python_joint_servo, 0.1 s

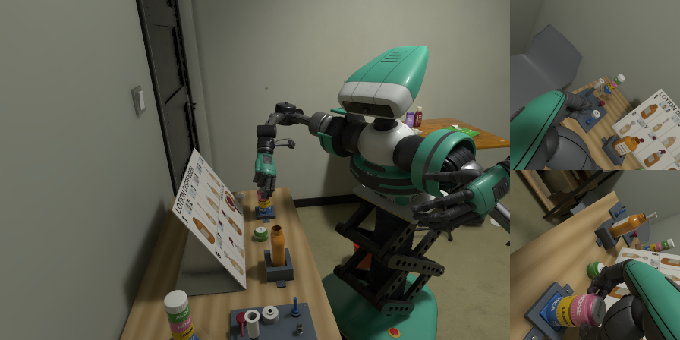R joints 144 82 -120 132 99 -53 -30, 462 -199 96, 28 -11 -95, 32 95 -1, 37, tips 14 21 124, 24 72 125, 6 73 125, -10 42 56, -22 41 51. L joints 8 54 65 130 102 -87 81, 397 339 305, 35 -87 -35, -88 -43 22, 96, tips 15 12 123, 21 -106 124, 4 -106 125, -13 -107 122, -28 -104 102. Torso joints 137. Base. Camera 950 651 623, -43 -80 -41, -86 50 -6
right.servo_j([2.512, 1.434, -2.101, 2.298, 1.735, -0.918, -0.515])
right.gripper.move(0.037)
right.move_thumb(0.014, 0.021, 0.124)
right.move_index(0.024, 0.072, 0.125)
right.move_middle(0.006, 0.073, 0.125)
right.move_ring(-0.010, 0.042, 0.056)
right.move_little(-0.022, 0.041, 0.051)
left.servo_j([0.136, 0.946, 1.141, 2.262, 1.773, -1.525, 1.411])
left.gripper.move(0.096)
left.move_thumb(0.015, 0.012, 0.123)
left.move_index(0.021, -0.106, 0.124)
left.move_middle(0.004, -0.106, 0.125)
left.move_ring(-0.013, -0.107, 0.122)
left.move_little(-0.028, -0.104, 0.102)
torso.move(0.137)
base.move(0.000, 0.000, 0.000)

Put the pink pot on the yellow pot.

right.servo_j([2.517, 1.388, -2.086, 2.410, 1.359, -1.000, 0.156])
right.gripper.move(0.022)
right.move_thumb(0.019, 0.046, 0.118)
right.move_index(0.021, 0.059, 0.123)
right.move_middle(0.005, 0.061, 0.121)
right.move_ring(-0.011, 0.042, 0.056)
right.move_little(-0.021, 0.041, 0.051)
left.servo_j([0.136, 0.945, 1.141, 2.262, 1.772, -1.525, 1.410])
